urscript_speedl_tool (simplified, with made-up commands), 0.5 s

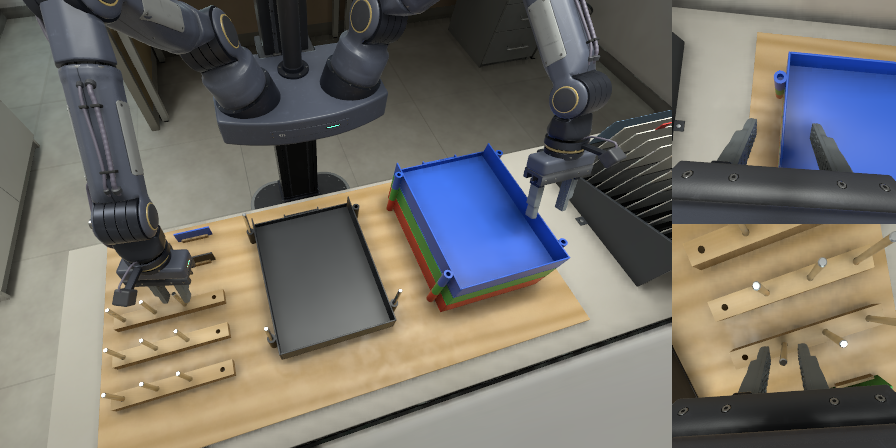R -299 668 241, 1 98 -17, -100 0 -5, 30. L 445 578 402, 12 91 -40, -96 0 -28, 60. Base. Camera 749, 2 85 52, 100 -3 0

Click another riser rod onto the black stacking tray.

right: speedl(in_tool([0.001, 0.001, 0.002, 0.00, 0.00, 0.00]), a=5)
right: rq_move(254)
left: speedl(in_tool([0.000, 0.000, 0.000, 0.00, 0.00, 0.00]), a=5)
left: rq_move(116)
set_base([0.000, 0.000, 0.000])
